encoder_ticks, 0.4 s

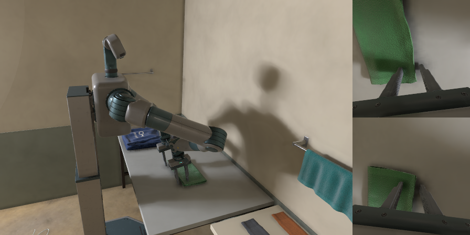R joints 74 28 -126 123 -139 68 22, 421 -131 23, 17 0 -98, -98 -1 -17, 51. L joints 49 29 -94 121 37 -90 4, 411 87 24, 17 1 -98, -98 0 -17, 51. Torso joints 834. Base. Camera -50 -1231 900, 33 87 -36, 94 -35 2
2888,2371,620,3442,465,2822,2296,51,2604,2382,976,3428,2464,1027,2096,51,834,0,0,2048

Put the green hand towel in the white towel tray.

2883,2370,619,3435,461,2819,2294,51,2602,2382,976,3423,2462,1030,2095,51,834,0,0,2048
